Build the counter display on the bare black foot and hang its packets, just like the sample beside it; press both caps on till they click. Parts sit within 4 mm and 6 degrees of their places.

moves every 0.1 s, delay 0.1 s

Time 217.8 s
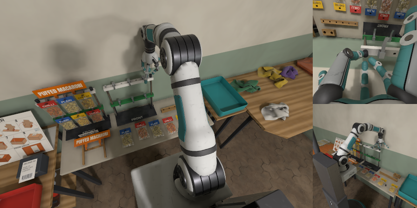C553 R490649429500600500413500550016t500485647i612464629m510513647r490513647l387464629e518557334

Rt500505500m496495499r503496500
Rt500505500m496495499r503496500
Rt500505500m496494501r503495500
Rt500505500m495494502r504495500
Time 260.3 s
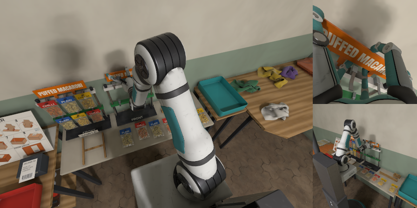C553 R455643415466504594590531532159t500383628i534489646m568594630r474535648l459487648e503549319

R501507499
R501507499
R502505499
hold
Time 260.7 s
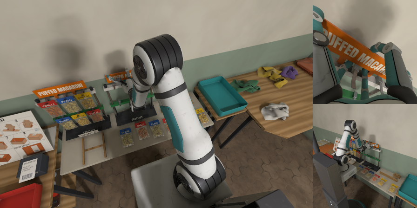C553 R455646415466504594590531532159t500383628i534489646m568594630r474535648l459487648e502551320

hold
R501500500
hold
hold
Ri512496500r500500501l500500501
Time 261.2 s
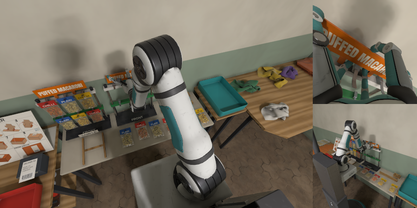C553 R455646415466504594590531532159t500383628i534489646m568594630r474535648l459487648e502552321

Ri517494499r500500501l500500501
Ri517495499r500500499l500500499
Ri513496499r500500499l500500499
Ri501500500
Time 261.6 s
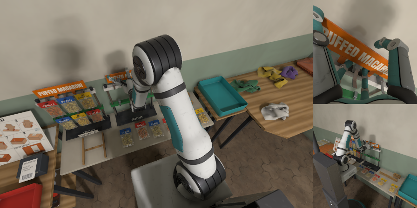C553 R455647415466504594590531531159t500383628i549485646m568594630r474535648l459487648e502552321

Ri496501501
Ri494502501
hold
hold
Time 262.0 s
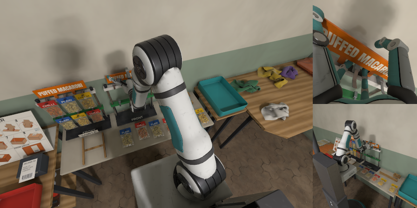C553 R455647415466504594590531531159t500383628i547485646m568594630r474535648l458487648e502552321

R504501493
R506503486
R509501478
R511500472i500499500
